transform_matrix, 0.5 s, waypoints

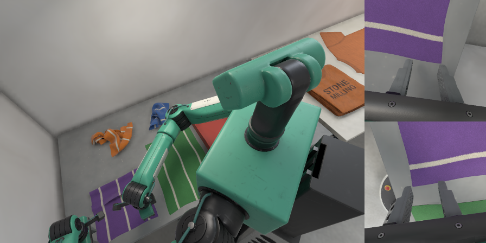R 345 248 66, 1 0 -100, 84 -54 1, 38. L 472 450 65, 0 0 -100, -84 55 0, 39. Base. Camera 51 301 957, 37 -46 -80, -85 -53 -9
right matrix: 0.540 0.842 0.009 0.345 0.842 -0.540 0.003 0.248 0.007 0.006 -1.000 0.066; gripper: 0.038
left matrix: -0.546 -0.838 0.005 0.472 -0.838 0.546 0.003 0.450 -0.005 -0.002 -1.000 0.065; gripper: 0.039
base: 0.000 0.000 0.000

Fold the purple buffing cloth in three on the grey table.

left matrix: -0.547 -0.837 0.005 0.527 -0.837 0.547 0.003 0.270 -0.005 -0.003 -1.000 0.049
